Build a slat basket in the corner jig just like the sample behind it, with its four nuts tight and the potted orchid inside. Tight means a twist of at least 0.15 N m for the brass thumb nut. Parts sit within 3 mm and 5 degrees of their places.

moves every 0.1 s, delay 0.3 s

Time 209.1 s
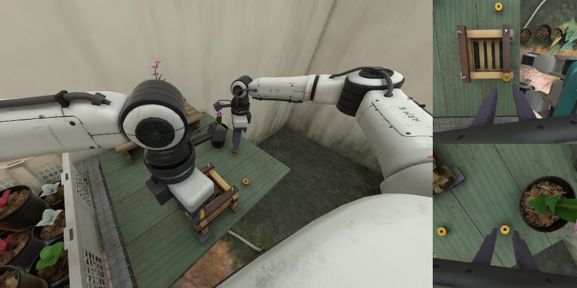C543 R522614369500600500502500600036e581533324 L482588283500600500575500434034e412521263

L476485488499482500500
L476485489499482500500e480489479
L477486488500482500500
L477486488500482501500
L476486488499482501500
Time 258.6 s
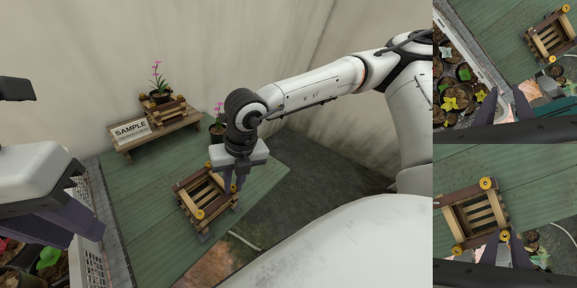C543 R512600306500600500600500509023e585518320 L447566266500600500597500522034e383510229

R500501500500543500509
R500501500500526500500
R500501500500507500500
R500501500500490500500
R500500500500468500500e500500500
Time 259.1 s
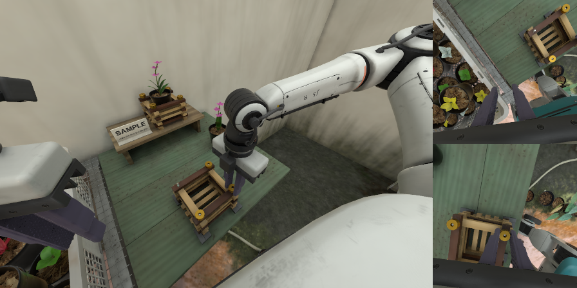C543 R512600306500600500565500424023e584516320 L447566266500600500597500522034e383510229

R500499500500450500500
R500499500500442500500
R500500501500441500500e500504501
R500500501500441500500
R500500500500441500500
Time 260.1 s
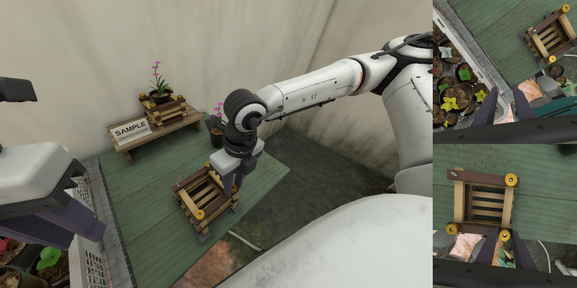C543 R512600306500600500572500569032e585519321 L447566266500600500597500522034e383510229

R500500500500441500500e501501500
R500500500500441500500
R500500500500441500500
R500501500500441500500
R500500500500441500500e500501500
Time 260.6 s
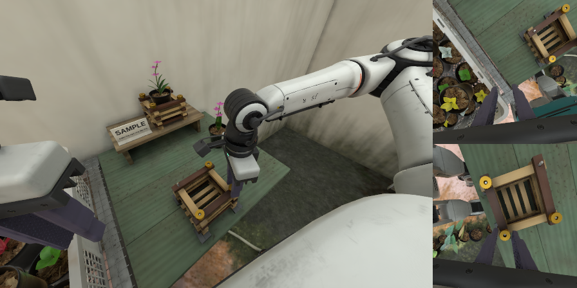C543 R512600306500600501469500595032e585520321 L447566266500600500597500522034e383510229

R500500500500441499500
R500500500500440499500
R500500500500440500500
R500500500500441500500e500501500
R500500500500441499500
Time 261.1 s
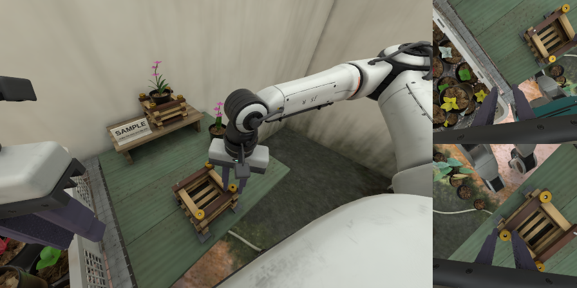C543 R513600306500600501401500513032e585522321 L447566266500600500597500522034e383510229

R500500500500441499500
R500500500500441500500e500502500
R500500500500445500468
R500500500500463500500
R500500500500483500500
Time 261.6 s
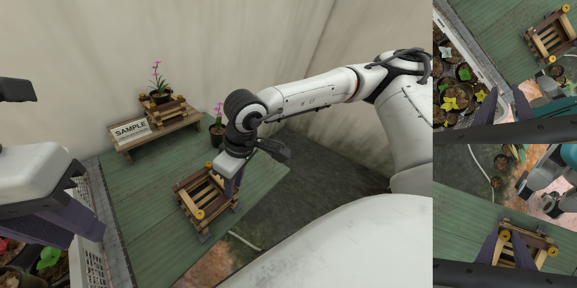C543 R513600306500600500446500416032e585524322 L447566266500600500597500522034e383510229

R500500500500494500500
hold
hold
R500500500
hold
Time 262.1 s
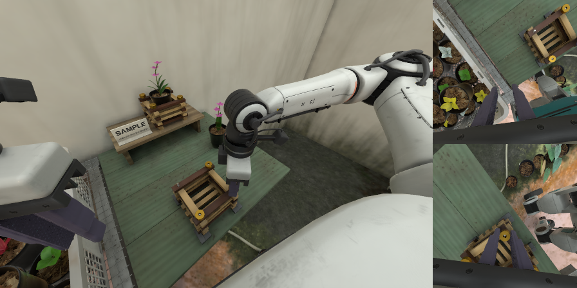C543 R512600306500600500490500401024e586525322 L447567266500600500597500522034e383510229

hold
R500500500500525500500
R500500500500550500500e499495499
R500500500500559500500
R500500500500559500500
R500500501500559500500
R500500501500559500500e500494499
R500500501500560500500
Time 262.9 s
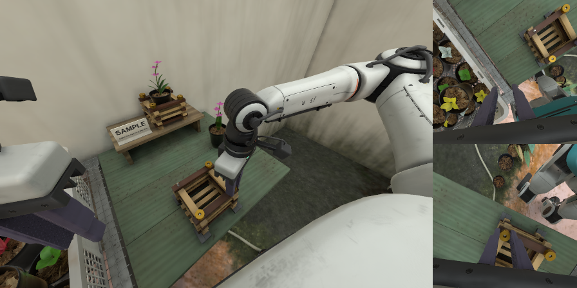C543 R512600306500600500436500423024e585523321 L447566266500600500597500522034e383510229

R500500501500560500500
R501500501500559500500
R501500501500559500500e500496499
R501500501500560500500
R501500501500559500500
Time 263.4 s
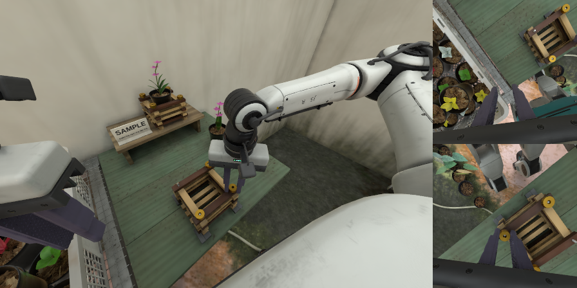C543 R512600306500600500403500525024e585522321 L447566266500600500597500522034e383510229

R501500501500559500500e499494498
R501500500500560500500
R501500500500560500500
R501500500500559500500
R501500500500559500500e499495499
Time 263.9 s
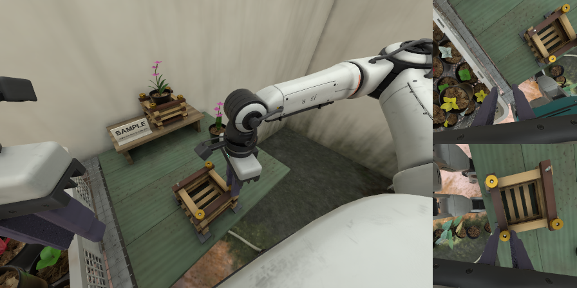C543 R512600306500600500480500598024e585520321 L447566266500600500597500522034e383510229

R501500500500559500500
R501500500500559500500
R501500500500560500500e499495499
R501500500500560500500
R501500500500559500500
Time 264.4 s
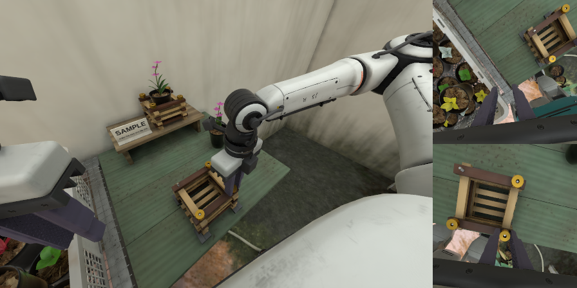C543 R512600306500600500580500560024e585518320 L447566266500600500597500522034e383510229

R501500500500559500500e499496499
R500500500500557500515
R500500500500543500508
R500500500500526500500
R500500500500507500500
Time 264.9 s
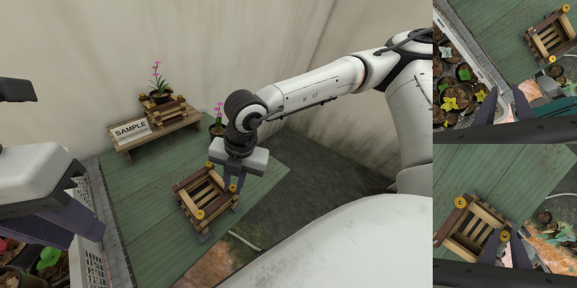C543 R512600306500600500589500454024e584517320 L447566266500600500597500522034e383510229

R500500500500490500500e500498499
R500500500500468500500
R500500500500450500500
R500500500500442500500e501503501
R500500500500441500500
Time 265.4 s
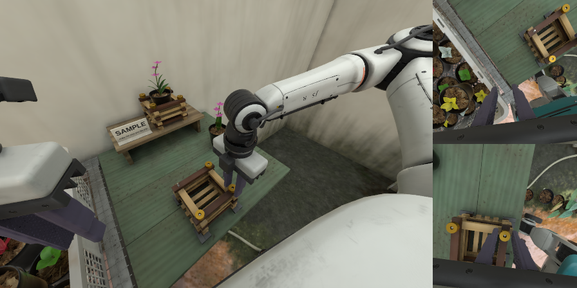C543 R513600306500600500567500425032e584516320 L447566266500600500597500522034e383510229

R500500500500440500500
R500500500500440500500e500502500
R500500500500441500500
R500500500500441500500
R500500500500441500500
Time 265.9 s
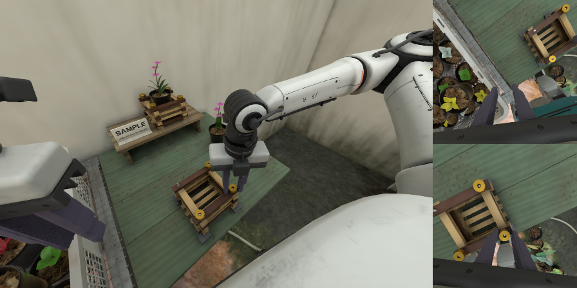C543 R513600306500600500598500520032e585518321 L447566266500600500597500522034e383510229

R500500500500441500500e500501500
R500500500500441500500
R500500500500441500500
R500500500500441500500
R500500500500441500500e499501500
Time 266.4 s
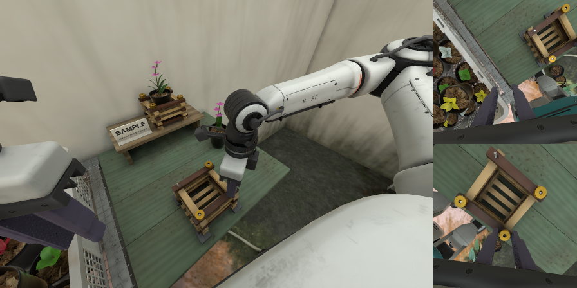C543 R513600306500600500524500597032e585520321 L447566266500600500597500522034e383510229

R500500500500441499500
R500500500500440499500
R500500500500440500500
R500500500500441500500e501502500
R500500500500441500500
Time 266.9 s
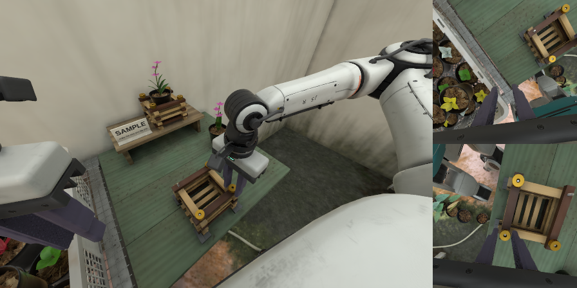C543 R512600306500600500423500564032e585521321 L447566266500600500597500522034e383510229

R500500500500441499500
R500500500500441499500e499501501
R500500500500441500500
R500500500500441500500
R500500500500444500468e499500500
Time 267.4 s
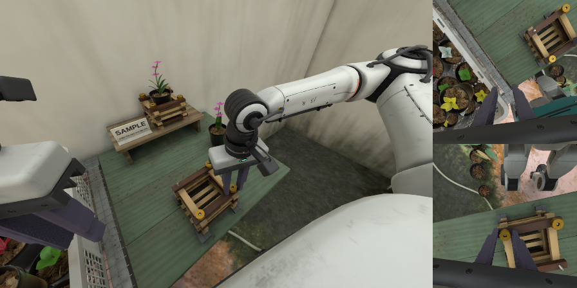C543 R513600306500600500409500458032e585524321 L447566266500600500597500522034e383510229

R500500500500463500500
R500500500500483500500
hold
R500501500500499500500
hold
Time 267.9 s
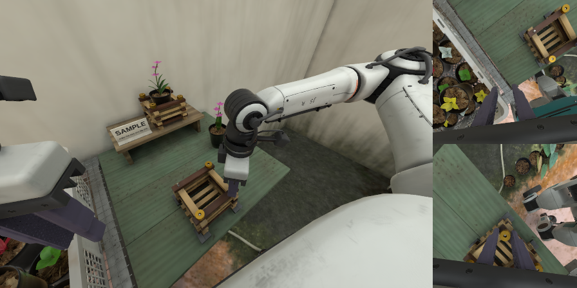C543 R512600306500600500485500401024e586524321 L447566266500600500597500522034e383510229

hold
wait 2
R500501500500525500500
R500501500500550500500
R500501500500559500500
R500501500500560500500e499494499
